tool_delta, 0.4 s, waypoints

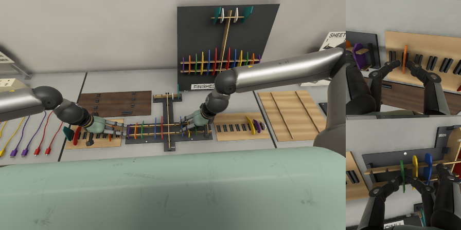R 117 619 244, -15 99 -1, -99 -15 -6, 0, tips 0 -8 144, 23 77 146, 0 7 146, -23 78 145. L -331 645 220, 15 99 1, -99 15 -5, 11, tips 0 15 145, 23 -102 129, 0 -14 146, -23 -101 131. Base. Camera 683, 0 89 45, 100 0 0

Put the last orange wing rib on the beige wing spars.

R499498510500500500500t500520489i500500500m500469480r500500500 L499501507500500500501t500500500i500500500m500500500r500498498 B500500500
